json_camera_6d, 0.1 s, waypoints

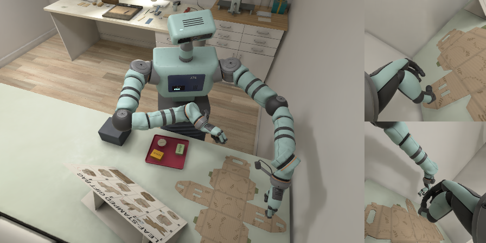R 176 99 867, 48 82 32, 50 4 -86, 0, tips 15 33 90, 17 42 91, 5 36 58. L 313 320 746, -2 65 76, 20 -74 64, 16, tips 14 -19 90, 14 -60 91, 5 -37 62. Base. Camera 872, 2 -65 -76
{"right": {"position": [0.176, 0.099, 0.867], "rotation": [0.721, -0.570, 0.394, 0.504, 0.041, -0.863], "gripper": 0.000, "thumb": [0.015, 0.033, 0.090], "index": [0.017, 0.042, 0.091], "middle": [0.005, 0.036, 0.058]}, "left": {"position": [0.313, 0.320, 0.746], "rotation": [-0.980, -0.164, 0.114, 0.199, -0.743, 0.640], "gripper": 0.016, "thumb": [0.014, -0.019, 0.090], "index": [0.014, -0.060, 0.091], "middle": [0.005, -0.037, 0.062]}, "base": [0.000, 0.000, 0.000]}

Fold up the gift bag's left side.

{"right": {"position": [0.176, 0.098, 0.866], "rotation": [0.718, -0.570, 0.399, 0.508, 0.037, -0.861], "gripper": 0.000, "thumb": [0.015, 0.035, 0.089], "index": [0.017, 0.040, 0.090], "middle": [0.005, 0.036, 0.058]}, "left": {"position": [0.313, 0.318, 0.745], "rotation": [-0.980, -0.170, 0.105, 0.198, -0.742, 0.641], "gripper": 0.017, "thumb": [0.014, -0.019, 0.090], "index": [0.014, -0.060, 0.091], "middle": [0.006, -0.037, 0.063]}, "base": [0.000, 0.000, 0.000]}
